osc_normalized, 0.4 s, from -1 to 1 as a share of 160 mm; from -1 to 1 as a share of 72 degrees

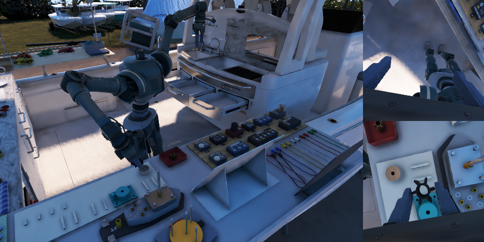R 254 -558 189, 26 31 -91, 78 -62 1, 40. L 312 276 536, 0 0 -100, 0 -100 0, 110. Base. Camera 689 -1257 865, -27 82 -51, 95 31 0

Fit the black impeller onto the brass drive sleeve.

[0.431, -0.169, 0.319, 0.000, 0.007, -0.221, 0.29, 0.000, 0.000, 0.000, 0.000, 0.000, 0.000, -1.00, 0.000, 0.000, 0.000]
